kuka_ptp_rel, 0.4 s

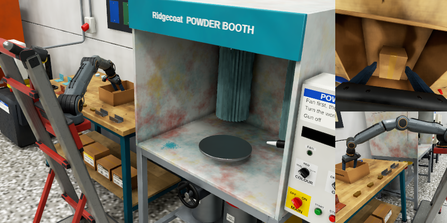R joints -40 67 44 -21 52 53, 770 510 916, 41 -2 -91, 5 100 0, 104. Torso joints 668. Camera -923 -1823 1923, 64 67 -38, 72 -69 0

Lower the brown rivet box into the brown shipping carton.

PTP_REL {A1 -0.80, A2 -6.99, A3 3.07, A4 0.71, A5 3.94, A6 -0.78}
